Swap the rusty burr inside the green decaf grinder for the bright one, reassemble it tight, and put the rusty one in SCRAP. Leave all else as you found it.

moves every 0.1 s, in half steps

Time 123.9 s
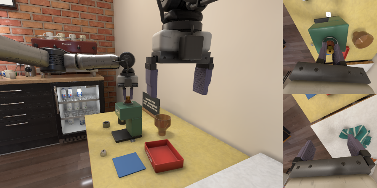C513 R517516317500600504598499521094e529485236 L483544412500600500598500522020e402500404

L500502500500398500500
L498502501499398498500
L497502499499398498500
L497502499500398500500
L497502499500404500510e498498501
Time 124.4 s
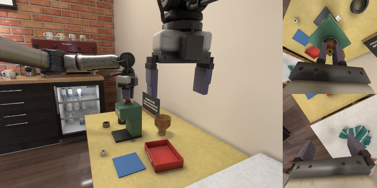C513 R518516317500600504598499521094e529485236 L483544412500600500539500592020e402502404

L497502499500440500508
L497502499500478500500
hold
hold
hold
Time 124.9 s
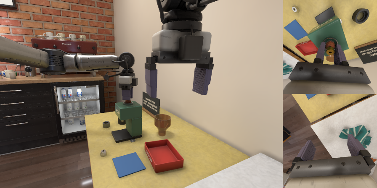C513 R517516317500600504598499521094e529485236 L483544412500600500522500598028e402501404

hold
hold
hold
L500500500500546500500
L500500500500594500500
L500500500501610502500
